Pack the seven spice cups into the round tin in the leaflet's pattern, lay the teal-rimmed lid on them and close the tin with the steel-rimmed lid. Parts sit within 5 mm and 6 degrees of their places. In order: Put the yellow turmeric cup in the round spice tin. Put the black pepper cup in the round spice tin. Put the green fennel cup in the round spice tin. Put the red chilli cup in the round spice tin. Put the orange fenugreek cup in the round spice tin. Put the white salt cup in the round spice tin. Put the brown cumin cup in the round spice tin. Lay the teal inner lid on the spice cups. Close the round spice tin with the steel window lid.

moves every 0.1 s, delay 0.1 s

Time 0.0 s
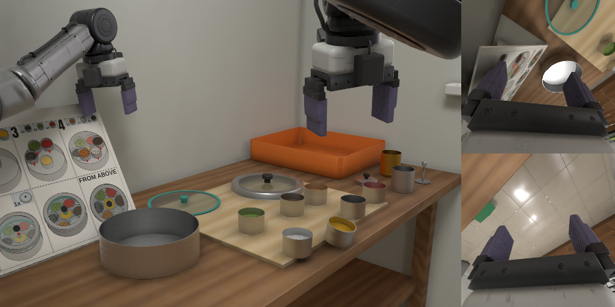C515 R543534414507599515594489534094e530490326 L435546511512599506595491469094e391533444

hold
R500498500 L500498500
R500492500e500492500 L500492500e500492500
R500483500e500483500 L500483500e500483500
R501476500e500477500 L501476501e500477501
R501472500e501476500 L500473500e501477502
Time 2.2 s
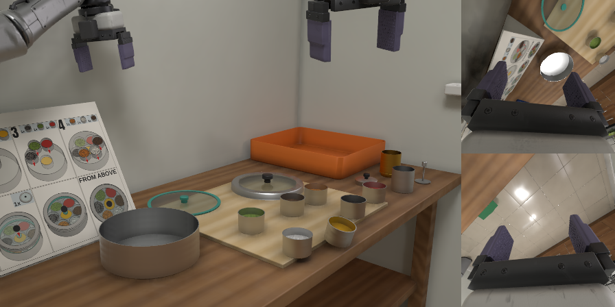C515 R543509414507599515594489534094e530466326 L435523510511599509594492468094e388510443

R500500500500500500460 L489529475522506502500e434516486
R500500500500500500460 L489528465525509501500e427513482
R500500500500500500460 L492522456526511499500e434508472
R500500499500500500460 L496512449524512496500e445504462
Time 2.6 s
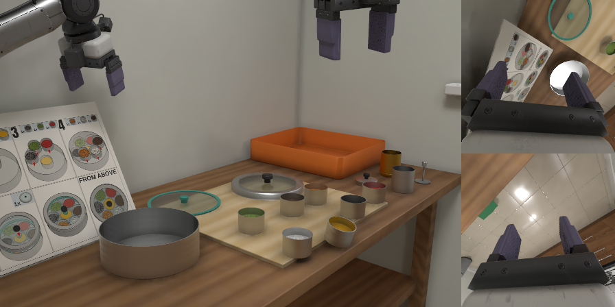C515 R543509414507599515594489534061e530466326 L431533500509593537591507460094e364516438

R500500499500500500460 L498503446522512493500e454501459
R500500500500500500460 L500493446519511491500e459498461
R500500501500500500466 L500487447517511491500e464495464
L502480448514510489500
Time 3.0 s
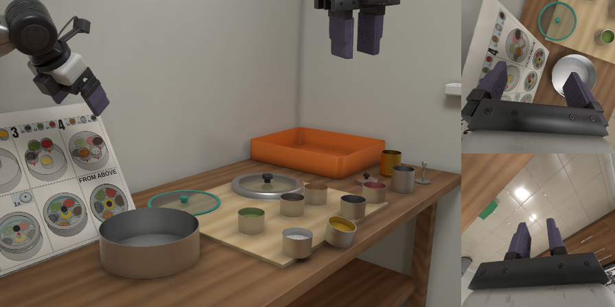C515 R543510414506599515594489534025e530466326 L430535478524575562585515449094e343517421

L502476449512508488500
L501471452511506487500
L501466454510505486500
L501460458509503484500e484488463
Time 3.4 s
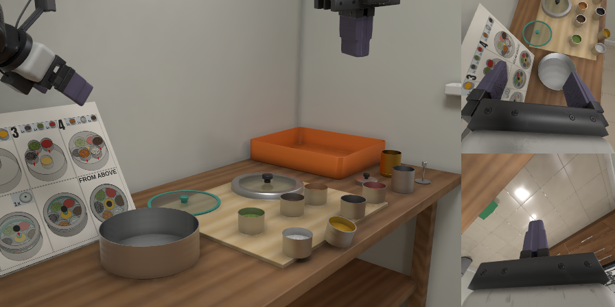C515 R543509414506599515594489534000e530466326 L430525456543557570580511441094e331513407

L500457464508500483500e489487457
L499456473506496482500e495488460
L499459483504493483500e501490468
L500470493502492487500
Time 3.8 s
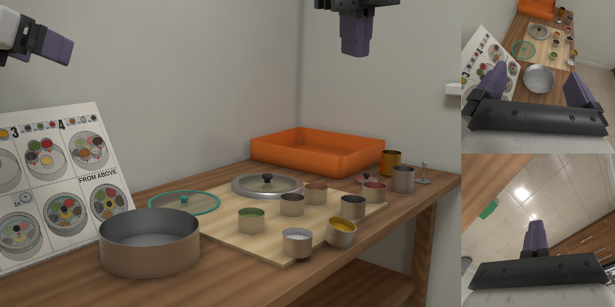C515 R543510414506599515594489534000e530466326 L430508441555536575581499441094e326508391

L500482500501493491500
L500492503500496495500
hold
hold
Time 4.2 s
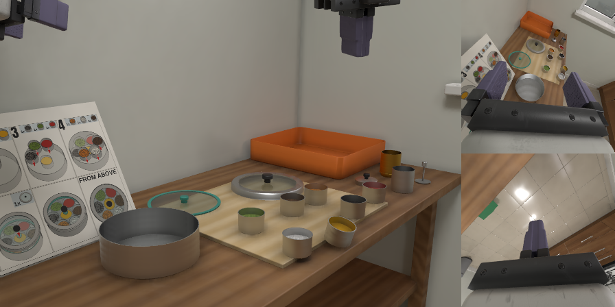C515 R543509414506599515594489534000e530466326 L430499439553527580585488449094e328506384

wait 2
R498501500
R495504501501498501500
R491508503503497503500
R486513504504495504500
